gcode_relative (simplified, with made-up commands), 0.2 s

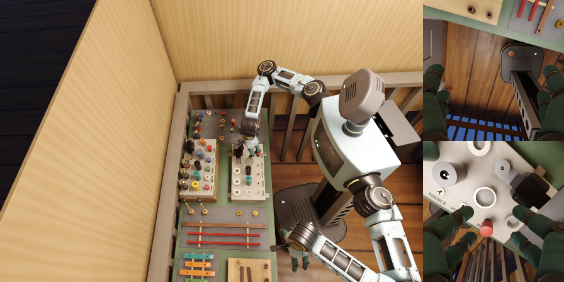R 362 -213 966, 0 1 -100, 40 -92 -1, 44, tips 18 -30 131, 19 30 131, -19 30 131, -19 -30 131. L 340 300 1119, 0 0 -100, 0 -100 0, 112, tips 19 66 131, 19 -66 131, -19 -66 131, -19 66 131. Base. Camera 537 432 2176, 0 -53 -85, -97 19 -12

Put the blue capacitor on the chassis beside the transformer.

T1 G91 G1 X-6.8 Y-51.7 Z-10.5 A0.0 B0.0 C0.0 S44.7
T2 G91 G1 X-0.2 Y-0.4 Z0.2
